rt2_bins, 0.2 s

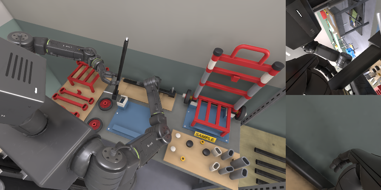R 648 -45 72, 12 2 -99, 97 21 12, 43, tips 13 12 104, 20 67 106, 5 67 105, -8 33 56, -18 33 50. L 427 56 286, 40 -87 -29, 89 45 -9, 27, tips 12 -19 104, 19 -59 105, 5 -59 105, -8 -36 47, -18 -35 43. Base. Camera 71 -330 890, 47 31 -83, 54 -84 0

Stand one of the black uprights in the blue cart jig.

0 128 128 128 128 128 128 121 128 128 128 128 128 128 128 128 128 128 128 128 128 128 128 128 132 124 115 115 109 217 128 128 128 128 128 128 128 128 128 128 128 128 128 128 128 128 128 128
